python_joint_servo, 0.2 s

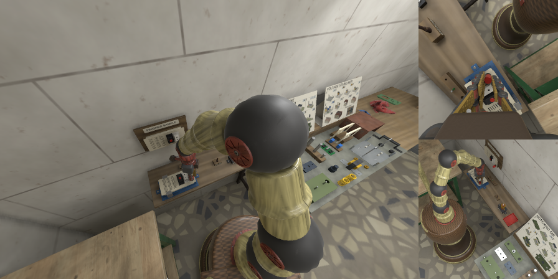R joints -30 9 14 120 1 36 136, 414 228 987, 0 1 -100, -96 27 0, 17. Torso joints 236. Camera 52 183 1723, 64 -10 -76, -15 -99 0
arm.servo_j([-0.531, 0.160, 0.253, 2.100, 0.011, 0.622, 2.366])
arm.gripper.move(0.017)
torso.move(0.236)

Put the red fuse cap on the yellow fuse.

arm.servo_j([-0.530, 0.157, 0.256, 2.095, 0.015, 0.629, 2.768])
arm.gripper.move(0.032)
